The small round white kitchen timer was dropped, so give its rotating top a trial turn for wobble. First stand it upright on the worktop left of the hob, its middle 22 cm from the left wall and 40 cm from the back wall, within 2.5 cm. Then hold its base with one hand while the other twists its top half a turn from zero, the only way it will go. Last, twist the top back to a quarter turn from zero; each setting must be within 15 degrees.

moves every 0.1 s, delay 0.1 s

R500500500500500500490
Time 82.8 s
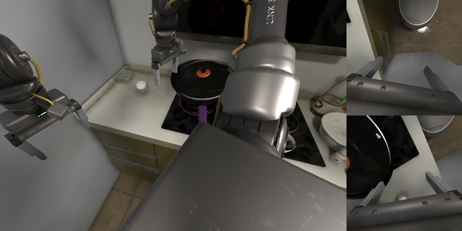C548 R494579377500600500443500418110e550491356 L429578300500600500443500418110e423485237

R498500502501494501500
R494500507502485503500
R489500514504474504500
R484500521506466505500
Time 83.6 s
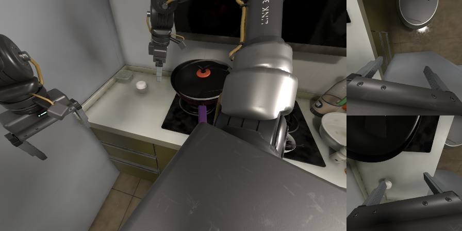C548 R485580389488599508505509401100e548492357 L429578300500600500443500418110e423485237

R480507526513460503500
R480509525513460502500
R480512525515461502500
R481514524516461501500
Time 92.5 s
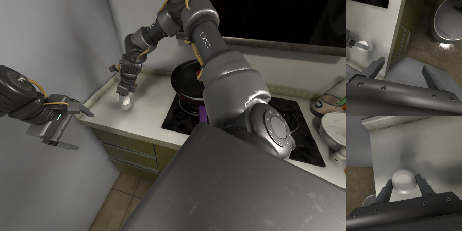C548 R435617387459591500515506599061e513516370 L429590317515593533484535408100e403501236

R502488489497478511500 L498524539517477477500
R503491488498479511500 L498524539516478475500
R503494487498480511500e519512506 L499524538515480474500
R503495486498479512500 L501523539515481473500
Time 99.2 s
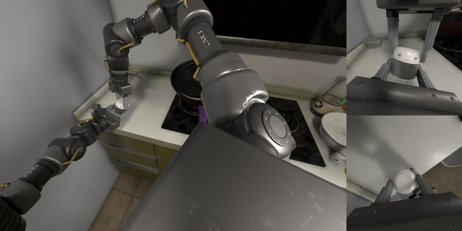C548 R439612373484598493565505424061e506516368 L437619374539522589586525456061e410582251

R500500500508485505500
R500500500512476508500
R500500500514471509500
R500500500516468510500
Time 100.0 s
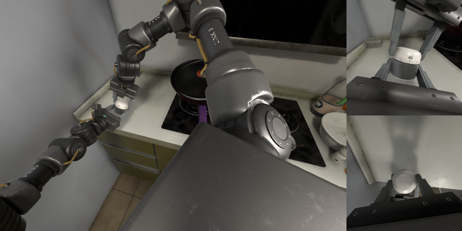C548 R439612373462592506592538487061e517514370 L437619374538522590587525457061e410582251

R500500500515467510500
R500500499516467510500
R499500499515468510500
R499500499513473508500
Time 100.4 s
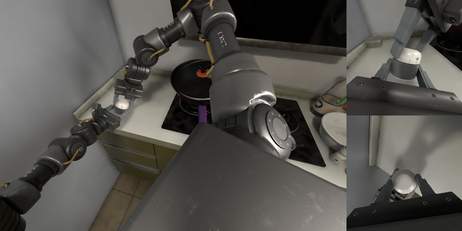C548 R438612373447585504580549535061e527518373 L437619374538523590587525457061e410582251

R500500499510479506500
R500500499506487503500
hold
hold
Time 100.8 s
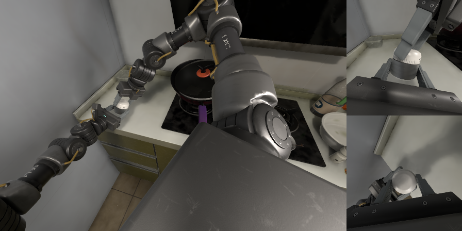C548 R438612373440580500565549558061e533522374 L437619374538523590587525457061e410582251

hold
L500500499500501500525
R500500500
hold
hold
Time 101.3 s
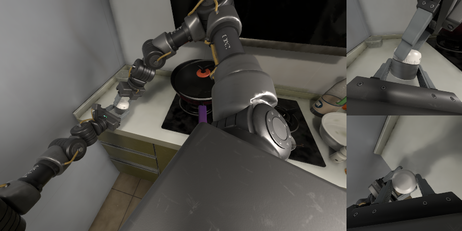C548 R438612373440580500565549559061e532522374 L438619374538522590587525457070e410582251

hold
hold
R499498502503498499500 L498498495500500500524
R498497506507493496500 L494496485
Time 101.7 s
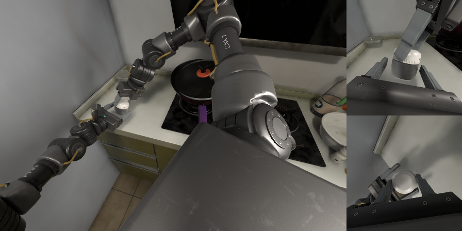C548 R438612373441580499565548559061e532522374 L437619374538523590587525457086e410582251

R496497512513487492500 L488493473
R494497518517482488500 L484490463
R493500522519479486500 L484490464
R494505523518478484500 L488493472
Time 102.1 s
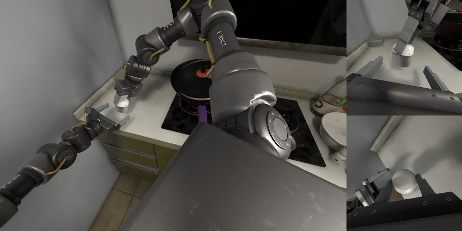C548 R437612377448586503558532575061e525516372 L434616365538523590587525457110e398581242

R495513520515480485500 L494496484
R496520516511484487500 L498498494
R498523510508489491500
R499521505
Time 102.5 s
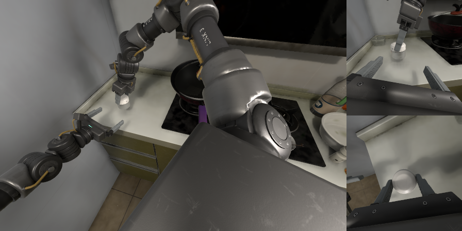C548 R435616386465593510538505592061e508513367 L430614357538523590587525457110e391580235

R500516501
R501511500
R501506499
hold
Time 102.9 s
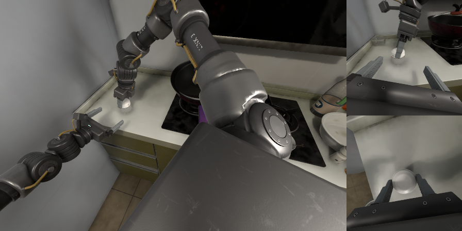C548 R434623387468594512534500594061e503517367 L430614357538523590587525457110e391580235

R500501499
hold
hold
R500501500500500500525
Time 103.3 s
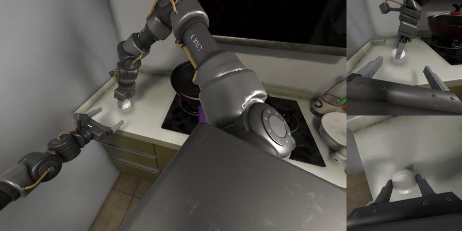C548 R434624387467594512534500594061e503517367 L430614357538523590587525457110e391580236

hold
hold
hold
hold
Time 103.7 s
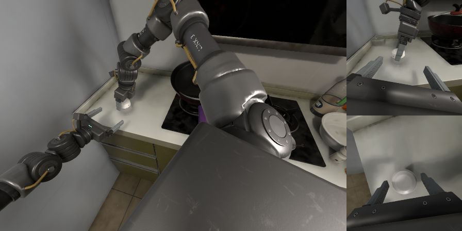C548 R435624387467594512534500594086e503517367 L430614357538523590587525457110e391580235

hold
R502492499500500500524
R506479497
R512463495e523478498
R516449494e534476499
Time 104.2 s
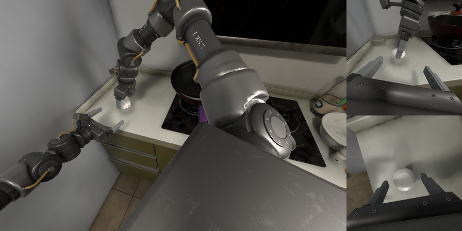C548 R436619386467594512534500594086e505515367 L430615357538523590587525457110e391580235

R516449494e533477498
R512461496e523481496
R507478498
R502491499
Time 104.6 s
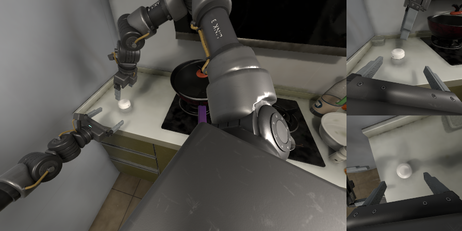C548 R441602384467594512534500594107e517506366 L430615357538523590587525457110e391580236

hold
hold
hold
hold
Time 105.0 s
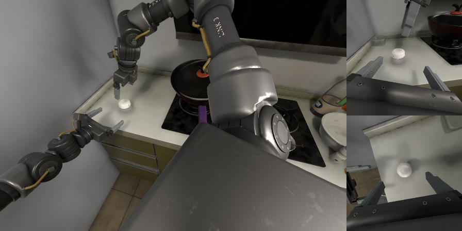C548 R442601384467594512534500594110e518504366 L430615357538523590587525457110e391580235

hold
hold
hold
hold
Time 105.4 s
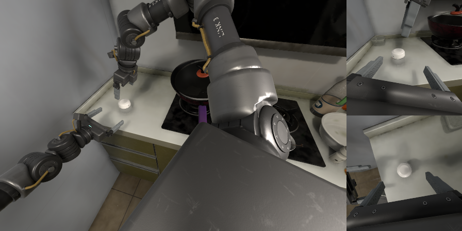C548 R442601384467594512534500594110e518504366 L430615357538523590587525457110e391580235

hold
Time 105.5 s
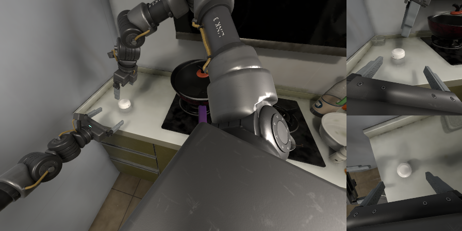C548 R442601384467594512534500594110e518504366 L430615357538523590587525457110e391580235

hold
hold
hold
hold
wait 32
done
